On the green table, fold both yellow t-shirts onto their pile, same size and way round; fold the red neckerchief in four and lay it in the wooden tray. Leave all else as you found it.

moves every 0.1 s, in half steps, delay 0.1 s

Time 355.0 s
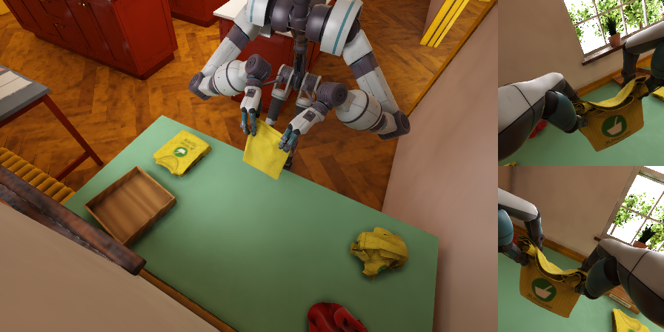C554 R504672420503591458458463417000t520543654i532563655m506563654e441698526 L536672402463591483552536577004t522457654i530431655m505434654e668692445

R479490512 L479490510504500498500
R494494505502500500500 L494496505
hold
hold
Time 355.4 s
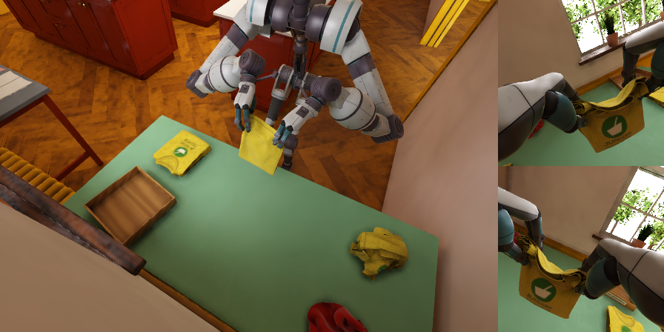C554 R502671422504592460458465416000t520543654i532563655m506563654e439697527 L533671403464592484553534578004t522457654i530431655m505434654e664693443

hold
hold
hold
hold
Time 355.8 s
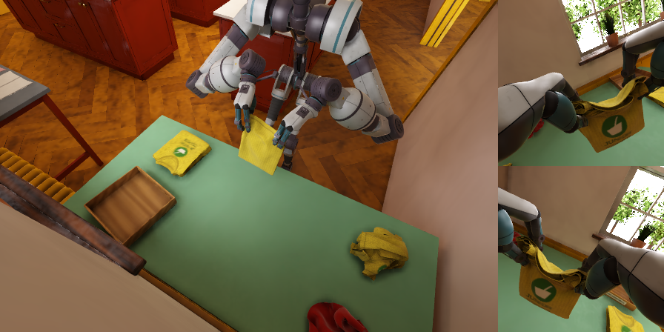C554 R502671422503592460458465416000t520543654i532563655m506563654e439697527 L533671403464592484553534578004t522457654i530431655m505434654e664693443

R491500507 L491500507
R477500516502500498500 L477500514502500500500
R458500526 L458498524504502498500
R447500533504502498500 L446498531504502498500
R441500537504502498500e463488555 L441500535504502498500
